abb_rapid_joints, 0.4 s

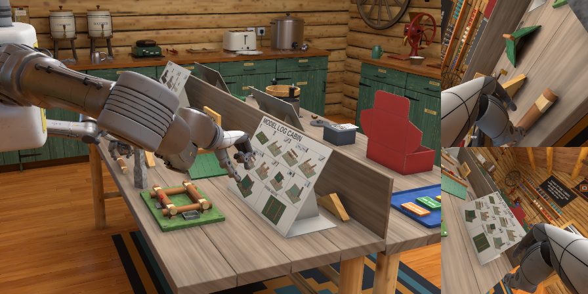R joints 55 81 -88 129 -7 -38 81, 583 -250 272, 41 -1 -91, 77 54 34, 20, tips 14 26 135, 16 76 135, 6 47 79, -11 44 71. L joints -21 46 -4 107 10 -45 16, 431 595 49, 6 39 -92, -100 4 -5, 20, tips 14 -25 134, 16 -76 135, 7 -47 80, -11 -44 71. Torso joints 851. Base. Camera 91 -1307 729, 36 88 -32, 93 -38 0
T_ROB_R: MoveAbsJ [55.0,81.5,-87.6,129.0,-7.1,-37.7,80.7], vmax, fine, tool0;
T_ROB_R: g_MoveTo 19.6;
T_ROB_R: Set_thumb [14.4,25.6,134.5];
T_ROB_R: Set_index [16.3,76.3,135.4];
T_ROB_R: Set_middle [6.4,46.5,79.5];
T_ROB_R: Set_ring [-10.6,43.6,71.4];
T_ROB_L: MoveAbsJ [-20.6,46.0,-3.6,107.1,9.5,-44.7,16.0], vmax, fine, tool0;
T_ROB_L: g_MoveTo 19.8;
T_ROB_L: Set_thumb [14.4,-25.4,134.3];
T_ROB_L: Set_index [16.3,-76.3,135.3];
T_ROB_L: Set_middle [7.0,-46.6,80.1];
T_ROB_L: Set_ring [-10.7,-43.7,71.0];
Set_torso [850.7];
Set_base [0.0,0.0,0.0];

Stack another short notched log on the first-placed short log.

T_ROB_R: g_MoveTo 19.4;
T_ROB_R: Set_thumb [14.1,25.7,134.5];
T_ROB_R: Set_index [16.1,75.6,135.3];
T_ROB_R: Set_middle [6.7,46.5,79.3];
T_ROB_R: Set_ring [-10.6,43.6,71.1];
T_ROB_L: MoveAbsJ [-19.9,44.3,-4.4,104.5,8.2,-42.8,15.6], vmax, fine, tool0;
T_ROB_L: g_MoveTo 19.3;
T_ROB_L: Set_thumb [14.4,-26.5,134.4];
T_ROB_L: Set_index [16.6,-75.4,135.3];
T_ROB_L: Set_middle [6.9,-47.0,80.0];
T_ROB_L: Set_ring [-10.8,-43.7,70.3];
Set_base [0.0,-0.1,0.0];
